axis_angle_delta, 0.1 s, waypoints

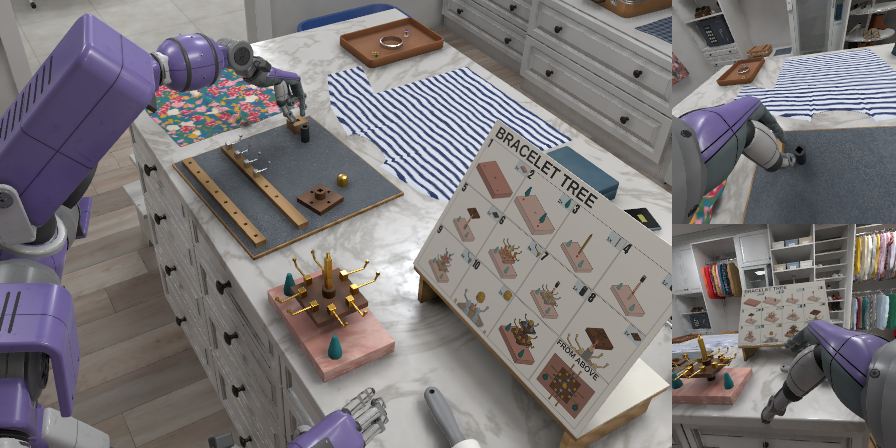R 474 -220 1041, 20 74 -64, 91 11 41, 96, tips 15 -12 123, 21 106 124, 4 106 125, -13 107 122. L 519 681 976, 27 -26 -93, -70 -72 0, 10, tips 15 -29 125, 15 -65 125, 6 -43 74, -10 -40 66. Base. Camera 388 -826 1904, 11 76 -64, 99 -15 0

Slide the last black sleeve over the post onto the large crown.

right position: 0.0 0.0 0.0; rotation: -0.87 0.11 -0.48 0.9; thumb: 0.0 0.0 0.0; index: 0.0 0.0 0.0; middle: 0.0 0.0 0.0; ring: 0.0 0.0 0.0
left position: 0.0 -0.1 0.1; rotation: 0.79 -0.17 -0.58 0.4; gripper: 1.0; thumb: 0.0 0.0 0.0; index: 0.0 0.0 0.0; middle: 0.0 0.0 0.0; ring: 0.0 0.0 0.0
base: 0.0 0.0 0.0
